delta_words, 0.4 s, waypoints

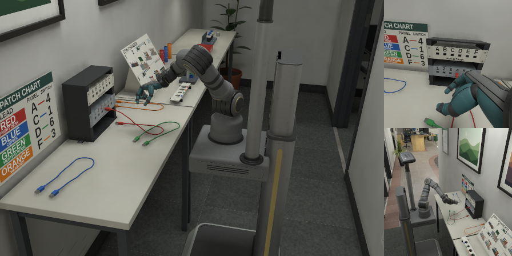R -204 636 1537, -31 76 -57, -88 0 48, 14, tips 13 21 105, 13 59 105, 6 37 62. Base. Camera 797, 1 44 90, 100 -2 0

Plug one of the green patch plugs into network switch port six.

R left 1 down 11 near 1 tipaway 11 ccw 20 tipleft 4 close 1t500500500i500501501m500500500 B500500500
